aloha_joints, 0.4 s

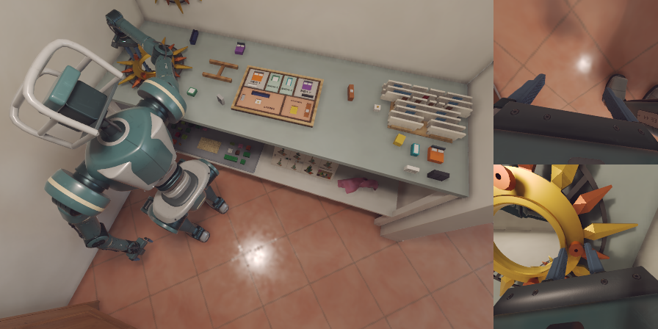R joints 70 43 -42 50 -123 104 58, 570 -468 876, 1 0 -100, 88 47 1, 34. L joints 10 26 -115 27 -138 -1 -109, 95 375 295, -1 1 -100, 0 -100 -1, 110. Torso joints 311. Base. Camera -559 97 1796, 25 -32 -91, -85 -53 -5
[0.179, 0.450, -2.009, 0.464, -2.411, -0.013, -1.908, 1.00, 1.223, 0.756, -0.741, 0.868, -2.152, 1.809, 1.015, 0.31, 0.311, 0.000, 0.000, 0.000]

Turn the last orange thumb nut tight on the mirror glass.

[0.180, 0.447, -2.015, 0.461, -2.408, -0.015, -1.905, 1.00, 1.256, 0.772, -0.830, 0.854, -2.081, 1.783, 0.101, 0.31, 0.312, 0.000, 0.000, 0.000]
